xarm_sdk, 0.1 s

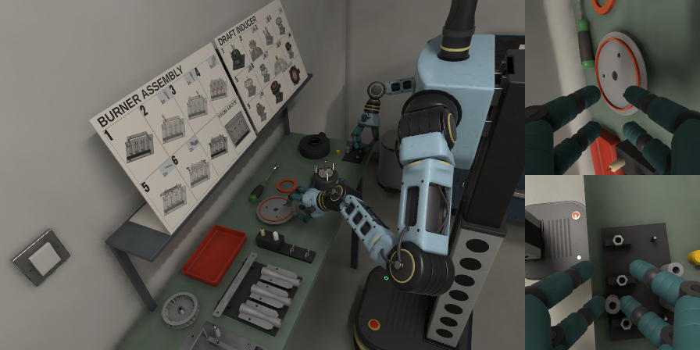R 305 -270 38, 5 50 -87, 100 -10 0, 28, tips 19 -22 131, 19 22 132, -19 14 132, -19 -13 132. L 410 187 93, 79 -23 -57, -55 15 -82, 20, tips 19 18 131, 19 -18 131, -19 -18 131, -19 18 131. Base. Camera 49 920 876, 42 -66 -62, -89 -44 -13
right.set_servo_cartesian([304.7, -269.6, 37.7, 179.9, -29.9, 84.6])
right.set_gripper_position(214)
right.move_thumb(18.6, -21.9, 131.3)
right.move_index(18.6, 22.4, 131.5)
right.move_middle(-18.6, 13.7, 131.5)
right.move_ring(-18.6, -13.4, 131.5)
left.set_servo_cartesian([409.7, 187.3, 93.0, -125.1, -0.3, -106.0])
left.set_gripper_position(150)
left.move_thumb(18.6, 17.9, 131.0)
left.move_index(18.6, -18.0, 130.6)
left.move_middle(-18.6, -18.0, 130.6)
left.move_ring(-18.6, 17.7, 130.7)
base.move(0.0, 0.0, 0.0)

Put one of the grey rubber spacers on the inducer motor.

right.set_servo_cartesian([304.6, -269.7, 43.0, 179.9, -29.9, 84.6])
right.set_gripper_position(215)
right.move_thumb(18.6, -22.1, 131.3)
right.move_index(18.6, 22.4, 131.6)
right.move_middle(-18.6, 7.8, 129.7)
right.move_ring(-18.6, -7.8, 129.4)
left.set_gripper_position(151)
left.move_thumb(18.6, 18.1, 131.1)
left.move_index(18.6, -18.3, 130.7)
left.move_middle(-18.6, -18.3, 130.7)
left.move_ring(-18.6, 18.1, 130.8)
